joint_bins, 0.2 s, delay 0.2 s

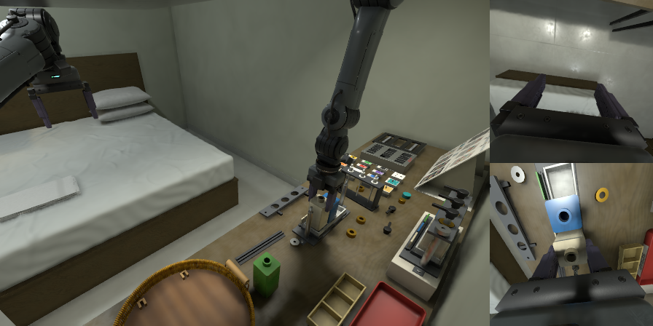R joints -8 78 -79 90 -3 -11 -3, 51 -533 930, 0 0 -100, -100 -3 0, 51. L joints 26 -10 -31 86 13 -114 20, 505 -1 1217, 0 0 -100, 0 100 0, 94. Torso joints 754. Base. Camera -247 21 1423, 67 -54 -51, -64 -77 -1

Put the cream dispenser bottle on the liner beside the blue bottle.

129 121 128 119 127 130 127 113 128 128 128 128 128 128 128 255 128 128 128 128
